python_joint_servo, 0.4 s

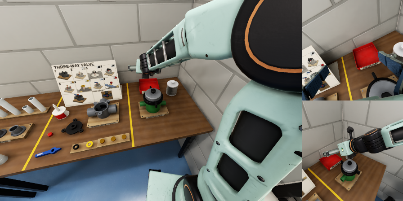R joints -15 8 18 117 91 -13 105, 585 271 271, 78 25 -57, 20 -97 -15, 138. Torso joints 255. Camera 0 146 614, 69 9 -71, 13 -99 0
arm.servo_j([-0.255, 0.147, 0.308, 2.036, 1.596, -0.232, 1.836])
arm.gripper.move(0.138)
torso.move(0.255)

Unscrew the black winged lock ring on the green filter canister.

arm.servo_j([-0.427, 0.131, -0.034, 2.058, 1.521, 0.101, 1.803])
